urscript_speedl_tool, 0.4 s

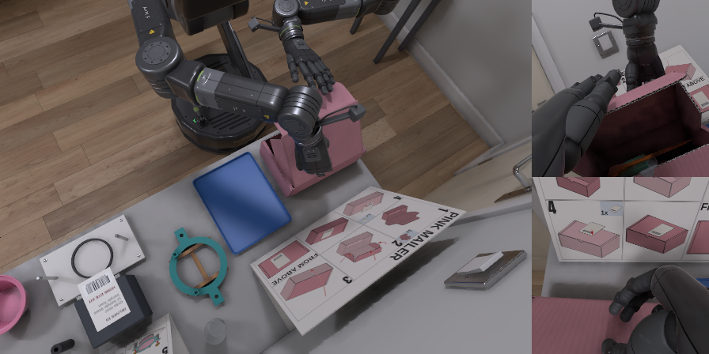R 210 695 294, 33 81 48, 19 44 -88, 26, tips 15 26 124, 24 67 125, 6 67 125, -10 41 66, -22 39 60. L 152 702 464, 8 67 -74, -36 71 60, 29, tips 56 -104 74, 27 -143 97, 4 -153 102, -18 -145 97, -40 -123 85. Base. Camera 851, 9 95 31, 100 -9 0

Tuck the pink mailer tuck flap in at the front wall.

speedl(in_tool([-0.001, 0.000, 0.000, 0.00, 0.00, 0.00]), a=5) # right
rq_move(185) # right
set_thumb([-0.001, 0.002, 0.000]) # right
set_index([0.000, 0.000, 0.000]) # right
set_middle([0.000, 0.000, 0.000]) # right
set_ring([0.000, 0.000, 0.000]) # right
set_little([0.000, 0.000, 0.000]) # right
speedl(in_tool([0.043, 0.046, 0.012, -0.09, -0.15, 0.47]), a=5) # left
rq_move(176) # left
set_thumb([-0.004, -0.002, 0.003]) # left
set_index([0.000, 0.000, 0.000]) # left
set_middle([0.000, 0.000, 0.000]) # left
set_ring([0.000, 0.000, 0.000]) # left
set_little([0.000, 0.000, 0.000]) # left
set_base([0.000, 0.000, 0.000])
